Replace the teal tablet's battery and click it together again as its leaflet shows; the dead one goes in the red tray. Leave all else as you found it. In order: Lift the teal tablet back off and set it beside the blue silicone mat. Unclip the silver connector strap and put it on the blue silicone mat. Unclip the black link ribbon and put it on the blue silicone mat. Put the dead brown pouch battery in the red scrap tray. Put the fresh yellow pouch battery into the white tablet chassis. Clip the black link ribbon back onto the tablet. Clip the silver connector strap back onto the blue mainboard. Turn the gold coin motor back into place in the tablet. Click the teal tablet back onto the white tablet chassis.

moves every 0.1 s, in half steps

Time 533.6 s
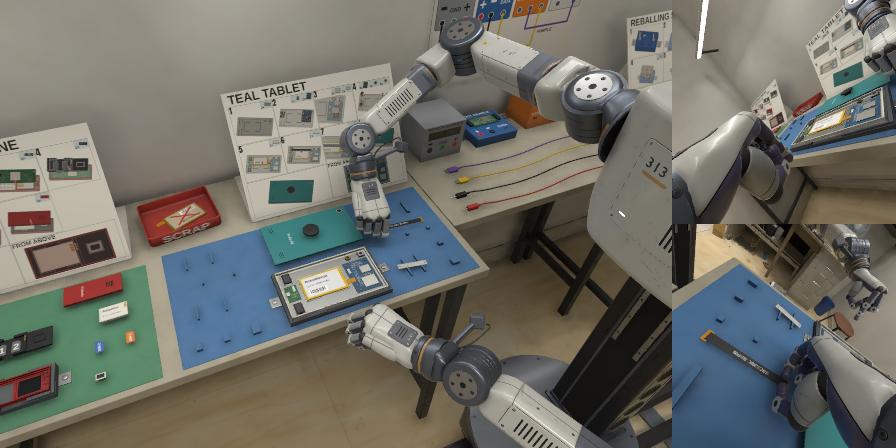C543 R525691445500600500530500404000t518534606i519554608m506544566r490541559l478541553e574607508 L512678369447576537562565456000t521456580i517452625m506457574r490459566l478461560e613659285

R500480500
R500476500
R500474500
R500480500
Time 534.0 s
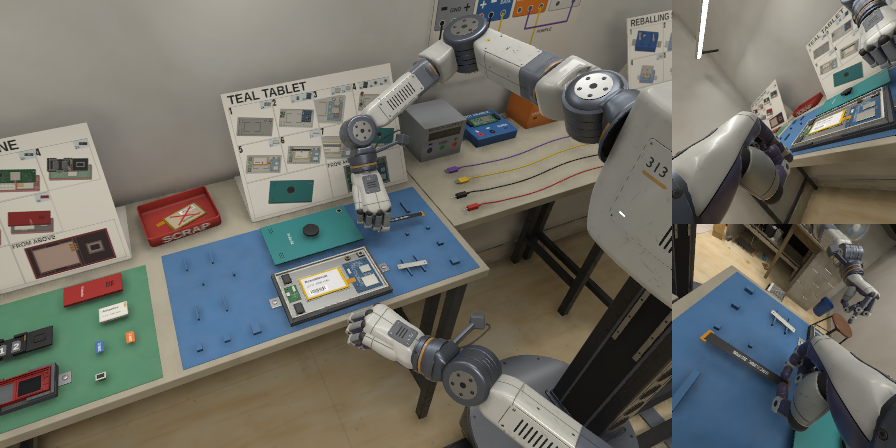C543 R525686445500600500530500404001t518534606i519554608m506544566r490542559l478541553e575606508 L512677369447576537562565456000t521456580i517452625m506457574r490459566l478461560e613659285

R500490500
hold
hold
R493492493 L498498502
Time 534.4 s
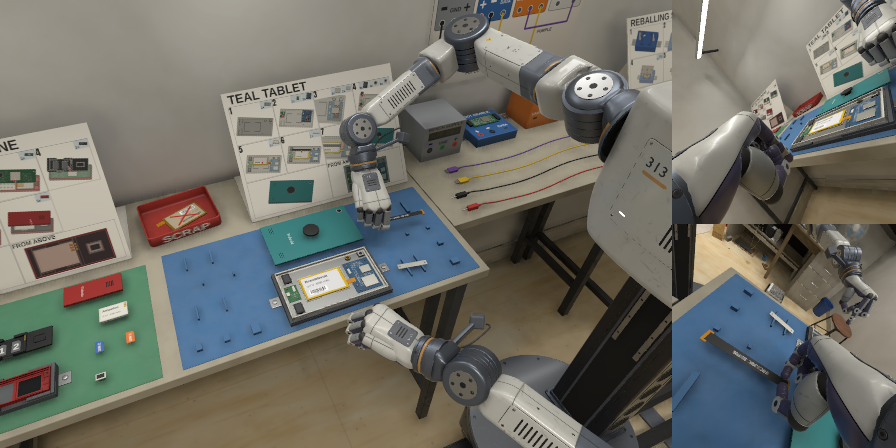C543 R525685445500600500530500404001t518534606i519554608m506544566r490542559l478541553e575605509 L512677369447576537562565456000t521456580i517452625m506457574r490459566l478461560e613659285

R485484483 L499496504
R468476467500498500500 L498494509498502498500
R452474452502496500500 L494494513497502496500
R440480438502496500500e435518459 L493492518497502496500
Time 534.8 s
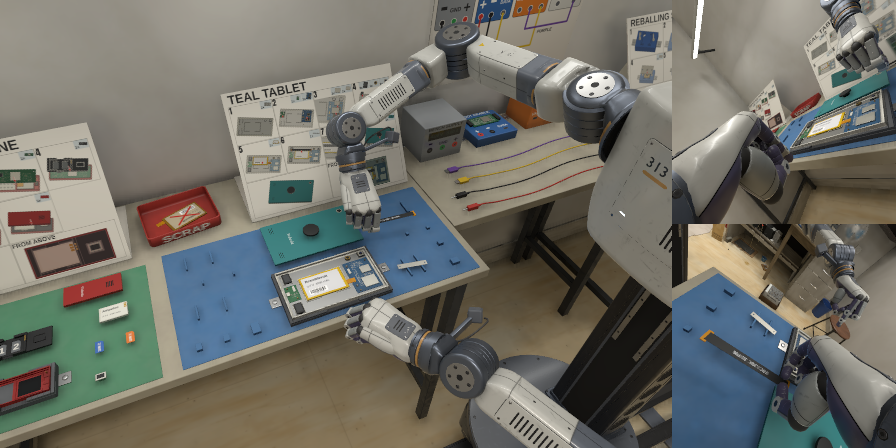C543 R517680436500600500531500405001t518534606i519554608m506544566r490542559l478541553e570608505 L511676371449578536563563454000t521456580i517452625m506457574r490459566l478461560e611658285

R430488430500496500500e427520446 L492488522497502496500
R425492426500496500500 L491484526497504494500
R429500426500496500500 L491484526497504494500
R430500428500496502500 L491484526497502494500
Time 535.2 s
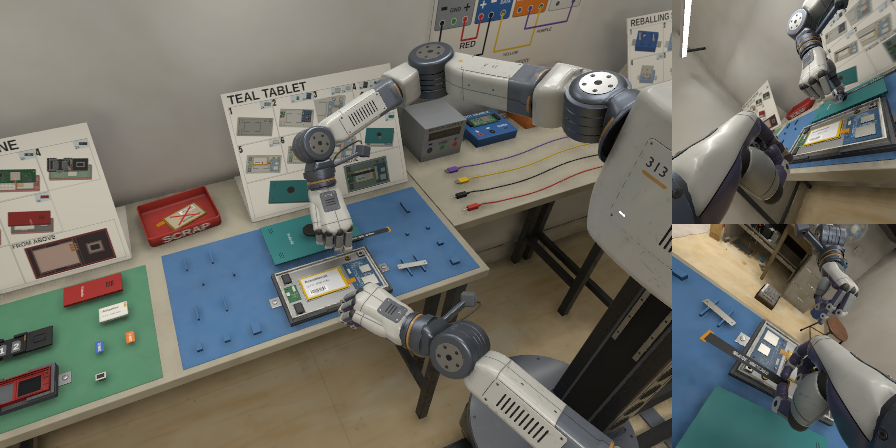C543 R501679420501600500534500406001t518534606i519554608m506544566r490542559l478541553e554613491 L509673377452580536564560452000t521456580i517452625m506457574r490459566l478461560e605654287

R432502429500494502500 L492484522495502497500
R437506436e445510425 L493488520495502497500
R444512441500496502500 L495492515497502496500
R452518452 L496494509
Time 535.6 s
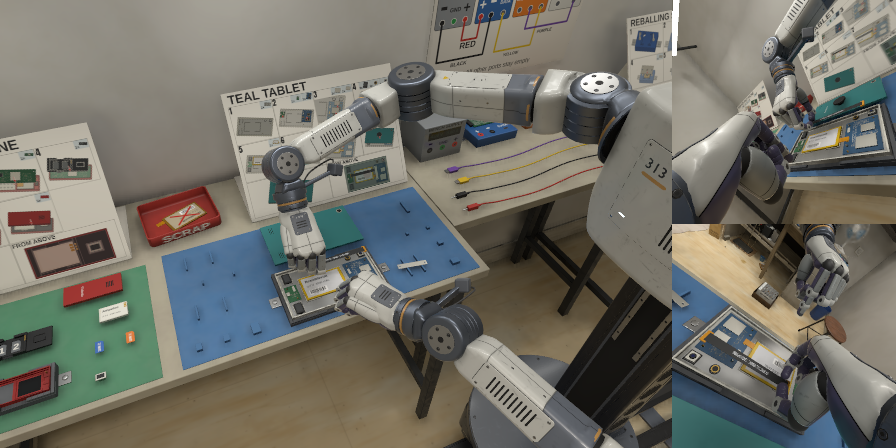C543 R488681406500600500538500407001t518534606i519554608m506544566r490542559l478541553e542617474 L508671380455582534565557449000t521456580i517452625m506457574r490459566l478461560e600651290

R462522460500498500500 L497494507
R473524473
R480522479
R487518486
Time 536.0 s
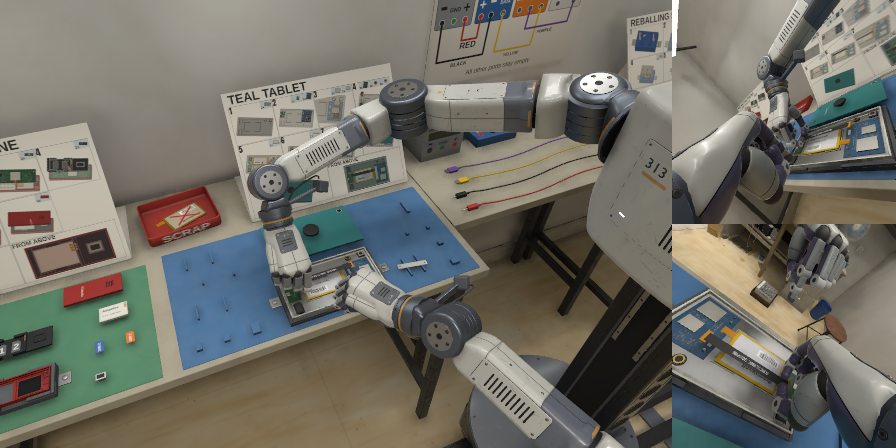C543 R482686401501600500538500408001t518534606i519554608m506544566r490542559l478541553e537620463 L508670381455582534565557449000t521456580i517452625m506457574r490459566l478461560e599650290

R492512491
R495506497
hold
hold
hold
